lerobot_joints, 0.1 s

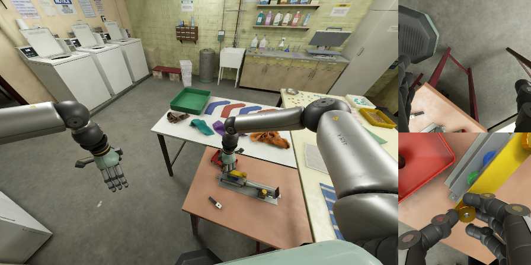R joints 92 34 -122 91 -62 3 -47, 528 -228 982, -5 -1 -100, -97 -25 5, 17, tips 0 -15 143, 23 7 143, 0 19 147, -23 7 143. L joints 112 50 -119 111 -73 8 -17, 497 284 1132, 1 -1 -100, 97 26 1, 126, tips 0 76 145, 23 -74 147, 0 -74 147, -23 -74 147. Torso joints 925. Base. Camera 140 -12 1656, 72 -12 -69, -16 -99 0
{"right_j1.pos": 92.4, "right_j2.pos": 33.9, "right_j3.pos": -121.7, "right_j4.pos": 91.3, "right_j5.pos": -61.6, "right_j6.pos": 3.3, "right_j7.pos": -47.3, "right_grip.pos": 14, "right_thumb_x.pos": 0.0, "right_thumb_y.pos": -15.4, "right_thumb_z.pos": 143.5, "right_index_x.pos": 23.0, "right_index_y.pos": 7.2, "right_index_z.pos": 142.8, "right_middle_x.pos": 0.0, "right_middle_y.pos": 19.4, "right_middle_z.pos": 147.1, "right_ring_x.pos": -23.0, "right_ring_y.pos": 7.0, "right_ring_z.pos": 142.9, "left_j1.pos": 111.9, "left_j2.pos": 50.4, "left_j3.pos": -119.1, "left_j4.pos": 111.0, "left_j5.pos": -73.5, "left_j6.pos": 8.2, "left_j7.pos": -16.8, "left_grip.pos": 100, "left_thumb_x.pos": 0.0, "left_thumb_y.pos": 75.7, "left_thumb_z.pos": 144.9, "left_index_x.pos": 23.0, "left_index_y.pos": -74.1, "left_index_z.pos": 146.5, "left_middle_x.pos": 0.0, "left_middle_y.pos": -74.1, "left_middle_z.pos": 146.5, "left_ring_x.pos": -23.0, "left_ring_y.pos": -74.1, "left_ring_z.pos": 146.5, "t1.pos": 924.8, "forward.pos": 0.0, "left.pos": 0.0, "turn_left.pos": 0.0}

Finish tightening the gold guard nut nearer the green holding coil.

{"right_j1.pos": 89.8, "right_j2.pos": 36.2, "right_j3.pos": -117.2, "right_j4.pos": 91.3, "right_j5.pos": -63.9, "right_j6.pos": 1.8, "right_j7.pos": -27.0, "right_grip.pos": 2, "right_thumb_x.pos": 0.0, "right_thumb_y.pos": -1.9, "right_thumb_z.pos": 138.0, "right_index_x.pos": 23.0, "right_index_y.pos": 6.5, "right_index_z.pos": 142.6, "right_middle_x.pos": 0.0, "right_middle_y.pos": 3.3, "right_middle_z.pos": 141.7, "right_ring_x.pos": -23.0, "right_ring_y.pos": 6.3, "right_ring_z.pos": 142.7, "left_j1.pos": 111.9, "left_j2.pos": 50.5, "left_j3.pos": -119.1, "left_j4.pos": 111.1, "left_j5.pos": -73.5, "left_j6.pos": 8.2, "left_j7.pos": -16.8, "left_grip.pos": 100, "left_thumb_x.pos": 0.0, "left_thumb_y.pos": 75.8, "left_thumb_z.pos": 144.9, "left_index_x.pos": 23.0, "left_index_y.pos": -74.1, "left_index_z.pos": 146.5, "left_middle_x.pos": 0.0, "left_middle_y.pos": -74.1, "left_middle_z.pos": 146.5, "left_ring_x.pos": -23.0, "left_ring_y.pos": -74.1, "left_ring_z.pos": 146.5, "t1.pos": 924.9, "forward.pos": -0.1, "left.pos": 0.0, "turn_left.pos": 0.0}
